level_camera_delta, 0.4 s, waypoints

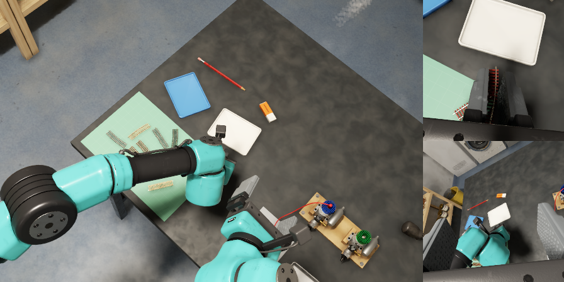R 165 826 231, 44 40 81, 71 40 -58, 94. L 113 1176 462, 25 70 67, 92 6 -39, 15. Camera 1234, 7 92 39, 100 -8 0

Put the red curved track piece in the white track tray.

R500500500 L558511564503513494485
